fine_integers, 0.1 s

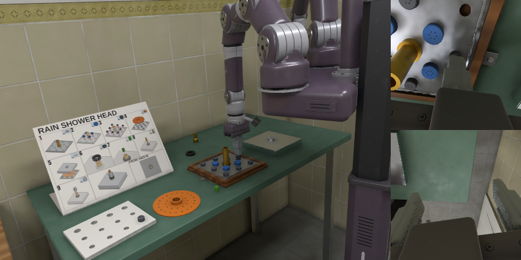R 263 -491 316, 1 0 -100, 0 -100 0, 94. L 322 2 50, 0 1 -100, -25 -97 -1, 0. Base. Camera -255 953 510, 60 -74 -31, -79 -61 -10
26318,-49059,31589,31387,-2,87,9400,32214,169,5016,-31117,3894,60,0,0,0,0

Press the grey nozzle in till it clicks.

26335,-49065,31577,31386,-2,84,9400,32216,199,4243,-31114,3894,71,0,-2,-2,-1
